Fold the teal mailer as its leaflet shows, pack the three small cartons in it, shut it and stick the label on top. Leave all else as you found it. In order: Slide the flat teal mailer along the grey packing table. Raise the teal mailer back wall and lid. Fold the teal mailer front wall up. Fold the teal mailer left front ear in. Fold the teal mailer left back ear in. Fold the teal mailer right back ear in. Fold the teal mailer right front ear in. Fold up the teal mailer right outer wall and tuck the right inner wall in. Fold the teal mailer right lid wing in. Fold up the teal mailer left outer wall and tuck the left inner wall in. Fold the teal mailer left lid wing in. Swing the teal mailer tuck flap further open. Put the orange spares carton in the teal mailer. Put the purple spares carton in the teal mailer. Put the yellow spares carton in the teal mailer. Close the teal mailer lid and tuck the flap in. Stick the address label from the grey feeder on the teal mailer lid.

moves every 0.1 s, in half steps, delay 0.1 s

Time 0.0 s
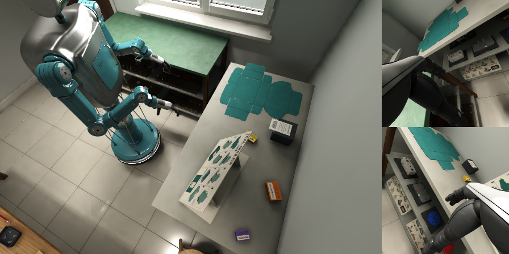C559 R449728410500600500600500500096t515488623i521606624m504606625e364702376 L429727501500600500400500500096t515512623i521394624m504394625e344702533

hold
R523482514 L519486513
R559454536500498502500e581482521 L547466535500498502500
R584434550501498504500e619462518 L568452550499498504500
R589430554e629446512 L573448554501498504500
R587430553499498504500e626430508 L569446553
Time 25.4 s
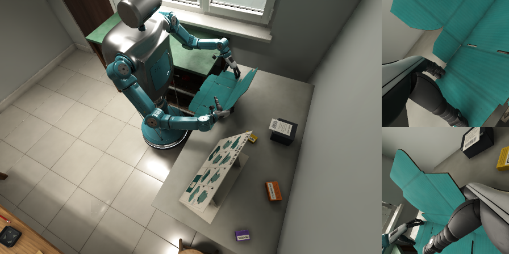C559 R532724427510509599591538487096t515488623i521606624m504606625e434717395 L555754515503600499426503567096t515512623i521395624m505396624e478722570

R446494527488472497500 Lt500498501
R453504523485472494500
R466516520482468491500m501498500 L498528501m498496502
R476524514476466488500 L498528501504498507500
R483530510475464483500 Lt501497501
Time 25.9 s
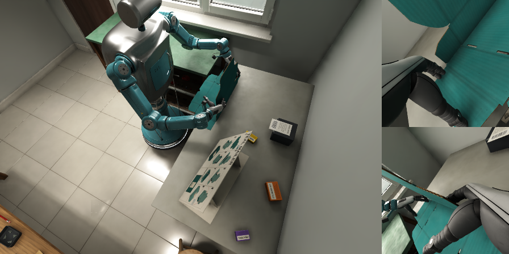C559 R518724433485524596595530507096t515488623i521606624m504608625e431717392 L555754515503600498426504568096t515512623i521395624m504396625e478722570

R486534507473464483500m499498501 Lm498495501
R493534504474466481500 Lm498494500
R500536502474468479500
R504538499474468479500m498498501
R506540500475466477500 Lm497494500
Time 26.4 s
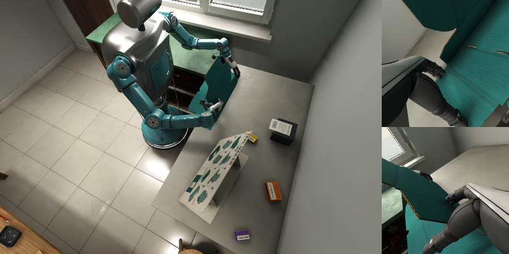C559 R513733433464550579593517531096t515488623i521606624m505607625e437713391 L555754515504600498426504567096t515512623i521395624m505396626e477722570

R506532500482474483500 Lm497493500
R507522498489488493500 Lt502497501
Rm496505499 Lm497494499
R505508497m495506499
Rm495507499 Lm498494499
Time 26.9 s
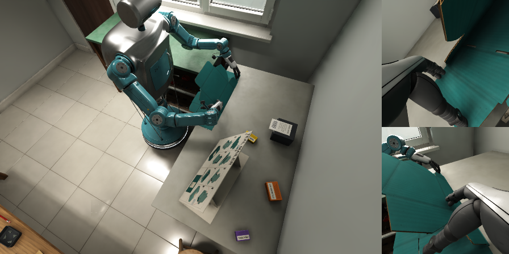C559 R513738433459564564588509547096t515488623i521606624m508601626e442709393 L554754515503600498426503567096t515511623i521395624m504394626e478722570

Rm494508499
Rm494508499 Lt501498500m499496500
Rm493509499
Rm493510498 Lm499497501
Rm492510498
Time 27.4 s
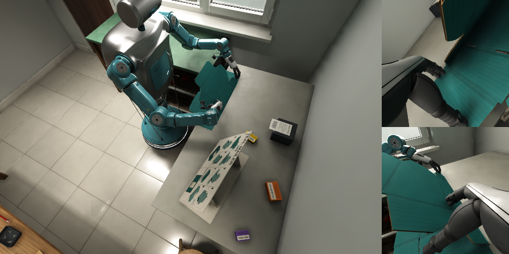C559 R513738433459564564588509548096t515488623i521606624m507602626e442710393 L554754515502600499426502567096t515511623i521395624m503393624e478722570

Rm491510498
Rm491510498 Lt501498500
R507510498m491510498 Lt501497500m500498501
Rm491510498 Lt501496500
R511506497502508509500 Lt501495501
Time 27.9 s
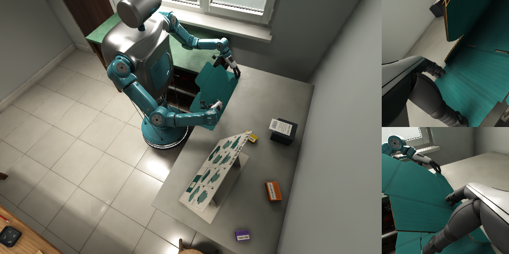C559 R513738433459564564588508548096t515488623i521606624m505605625e442710393 L554754515503600499426503567096t516511622i521395624m503393625e478722570

R518498494507516514500m491511497 Lm500499501
R518486494517528523500 Lt499495501m501500501
R514474495526540534500m495507498 Lm501501501
R521470489532550535500m496504499 Lt497495501m502501501
R536474480536554530500m499500500 Lt496495501m502502501
